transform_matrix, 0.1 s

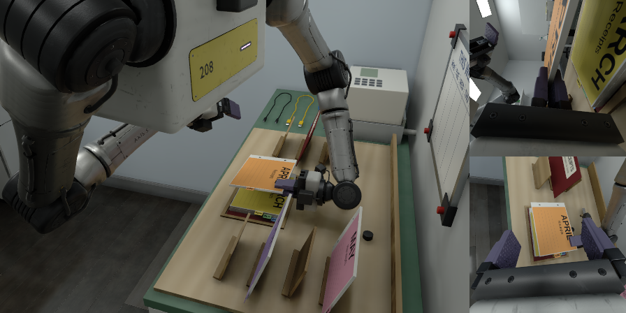R -92 275 285, 20 81 -55, 88 10 47, 94. L 72 301 102, -99 -16 -3, 5 -12 -99, 6. Base. Camera 364 -507 721, -40 75 -52, 89 46 -2
right matrix: -0.436 0.877 0.203 -0.092 0.578 0.100 0.810 0.275 0.690 0.470 -0.550 0.285; gripper: 0.094
left matrix: -0.150 0.053 -0.987 0.072 0.981 -0.120 -0.156 0.301 -0.126 -0.991 -0.034 0.102; gripper: 0.006
base: 0.000 0.000 0.000

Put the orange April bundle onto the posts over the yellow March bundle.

right matrix: -0.436 0.877 0.203 -0.092 0.578 0.100 0.810 0.275 0.690 0.471 -0.550 0.285
left matrix: -0.151 0.047 -0.987 0.072 0.982 -0.109 -0.156 0.301 -0.115 -0.993 -0.030 0.103; gripper: 0.000
